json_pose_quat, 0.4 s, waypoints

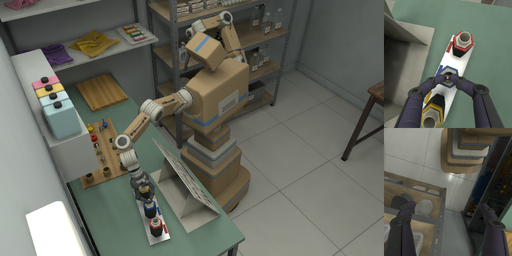R 314 -146 238, 0 0 -100, 0 100 0, 126, tips 0 -74 146, 0 74 147. L -221 741 133, -41 0 -91, 2 100 -1, 9, tips 0 12 146, 0 -13 146. Base. Camera -976 1237 1400, 50 -53 -68, -73 -68 -1
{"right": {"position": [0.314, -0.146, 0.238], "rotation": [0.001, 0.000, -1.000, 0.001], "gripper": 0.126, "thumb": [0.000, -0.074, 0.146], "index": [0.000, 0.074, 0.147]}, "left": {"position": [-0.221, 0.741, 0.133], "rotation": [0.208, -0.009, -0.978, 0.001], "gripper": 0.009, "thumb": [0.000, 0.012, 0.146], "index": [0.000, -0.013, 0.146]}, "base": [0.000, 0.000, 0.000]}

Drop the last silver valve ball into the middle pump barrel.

{"right": {"rotation": [0.001, 0.000, -1.000, 0.000]}, "left": {"position": [-0.222, 0.742, 0.129], "rotation": [0.209, -0.015, -0.978, -0.001], "gripper": 0.000, "thumb": [0.000, 0.003, 0.142], "index": [0.000, -0.001, 0.141]}}
